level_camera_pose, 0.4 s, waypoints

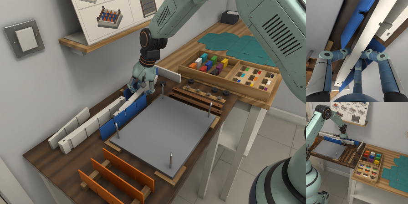R -67 506 733, -26 95 15, -81 -30 50, 17, tips 0 -24 145, 10 8 141, -9 9 141. Base. Camera 554, -1 61 79, 100 2 0
R483627433474595515419470550017t500500500i500500500m500500500 B500500500

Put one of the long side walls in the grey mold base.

R483613433474595515419470550002t500517493i496492498m503491498
